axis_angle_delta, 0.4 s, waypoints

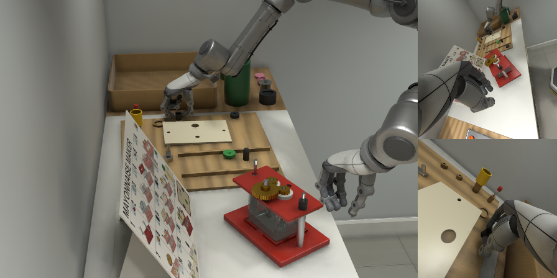R 499 -757 20, 3 -2 -100, 90 -43 3, 11, tips 17 31 121, 18 70 123, 7 47 79, -11 43 71. L 653 115 248, 0 1 -100, -6 100 1, 14, tips 16 -35 134, 25 -66 135, 6 -66 135, -11 -66 131. Base. Camera 1401 765 925, -49 -72 -49, -83 56 0

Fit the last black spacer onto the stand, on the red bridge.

right position: 0.0 0.2 0.0; gripper: 1.4; thumb: 0.0 -0.2 0.0; index: -0.1 0.2 0.1; middle: 0.0 0.0 0.1; ring: 0.0 0.0 0.1
left position: 0.0 0.0 0.0; gripper: 1.4; thumb: 0.0 0.0 0.0; index: 0.0 0.0 0.0; middle: 0.0 0.0 0.0; ring: 0.0 0.0 0.0
base: 0.0 0.0 0.0
